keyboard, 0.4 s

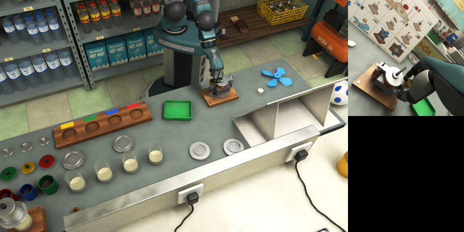R 173 871 896, 0 100 0, 33 0 -95, 18, tips 15 25 124, 15 73 126, 7 43 74. Base. Camera 1784, 0 79 62, 100 0 0

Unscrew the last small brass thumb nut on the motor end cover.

> a7 r1 s36 e2 x2
